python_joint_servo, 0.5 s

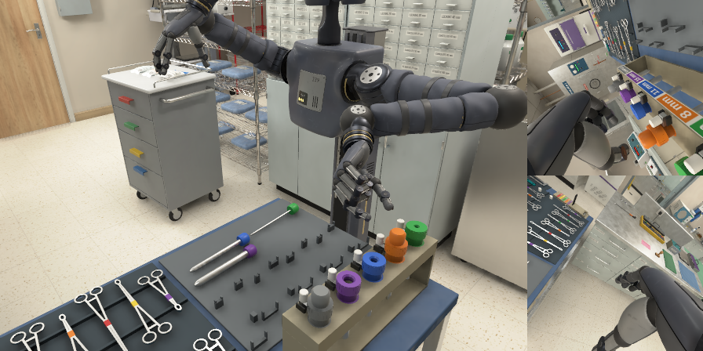R joints 121 14 -79 81 82 -98 67, 540 6 394, 0 0 -100, 100 0 0, 96, tips 15 -12 123, 21 106 124, 4 106 125, -13 107 122, -28 104 102. L joints 52 96 -54 132 22 -82 9, 435 551 209, 7 93 -36, -99 11 11, 21, tips 15 -22 124, 15 -72 125, 6 -43 74, -10 -40 66, -22 -39 59. Torso joints 653. Base. Camera 924 927 590, -49 -74 -46, -83 56 -3
right.servo_j([2.104, 0.237, -1.384, 1.420, 1.437, -1.712, 1.163])
right.gripper.move(0.096)
right.move_thumb(0.015, -0.012, 0.123)
right.move_index(0.021, 0.106, 0.124)
right.move_middle(0.004, 0.106, 0.125)
right.move_ring(-0.013, 0.107, 0.122)
right.move_little(-0.028, 0.104, 0.102)
left.servo_j([0.904, 1.683, -0.939, 2.300, 0.382, -1.430, 0.160])
left.gripper.move(0.021)
left.move_thumb(0.015, -0.022, 0.124)
left.move_index(0.015, -0.072, 0.125)
left.move_middle(0.006, -0.043, 0.074)
left.move_ring(-0.010, -0.040, 0.066)
left.move_little(-0.022, -0.039, 0.059)
torso.move(0.653)
base.move(0.000, 0.000, 0.000)

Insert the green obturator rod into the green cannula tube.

right.servo_j([2.103, 0.238, -1.386, 1.423, 1.437, -1.710, 1.165])
left.servo_j([0.748, 1.474, -0.614, 2.301, 0.901, -1.474, -0.070])
left.gripper.move(0.020)
left.move_little(-0.021, -0.039, 0.059)
torso.move(0.654)
